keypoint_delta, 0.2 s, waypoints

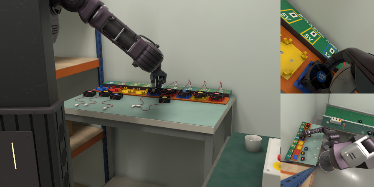R 67 346 1408, 0 100 1, 43 0 90, 44, tips 13 9 104, 21 65 105, 8 65 105, -9 36 47, -19 35 43. Base. Camera 379, -1 25 97, 100 3 0

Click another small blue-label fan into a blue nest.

R499499499499500497503500505t500498500i500502500m502502500r500500500l500500500 B500500500
